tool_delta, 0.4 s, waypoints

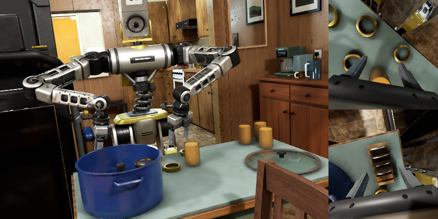R -311 380 1213, -21 98 3, -31 -9 95, 78. L 29 374 1284, -13 95 27, 73 -9 68, 80. Base. Camera 492, -2 18 98, 100 9 0

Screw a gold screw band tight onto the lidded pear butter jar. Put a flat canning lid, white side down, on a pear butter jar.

R500500499 L585430575510467505510 B500500500
